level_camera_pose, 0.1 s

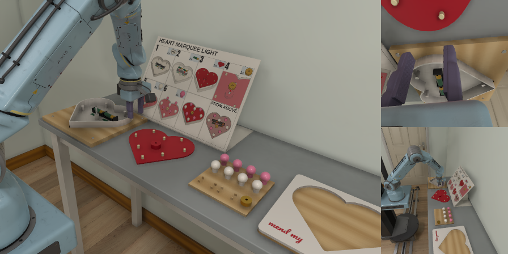R -159 421 861, 0 100 0, -51 0 -86, 38. Base. Camera 1303, 3 47 88, 100 -6 0
R460605465500600500449500414038 B500500500

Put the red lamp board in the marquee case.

R469606456500600500453500412040
